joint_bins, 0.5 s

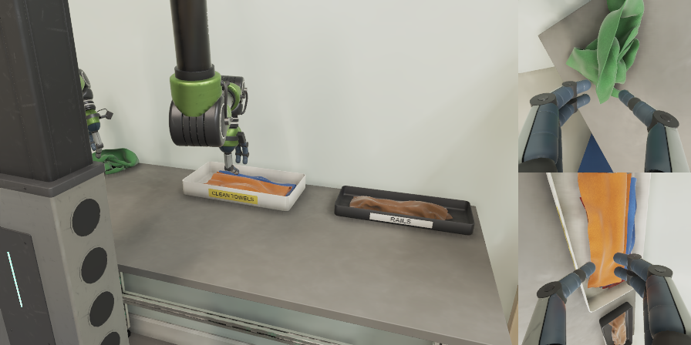R joints -16 -1 96 3 -107 17, 488 -117 116, 47 0 -88, 88 0 47, 25, tips 0 -22 146, 12 21 147, -12 21 147. L joints 31 17 69 20 -109 35, 499 438 88, 13 13 -98, -41 -90 -17, 39, tips 0 29 145, 12 -28 147, -12 -28 146. Torso joints 834. Base. Camera -596 -626 566, 86 35 -37, 38 -93 0

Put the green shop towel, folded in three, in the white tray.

128 128 128 128 128 128 51 128 128 128 128 128 128 128 128 128 140 133 106 145 135 104 78 128 128 128 128 128 128 128 128 129 128 128 128 128
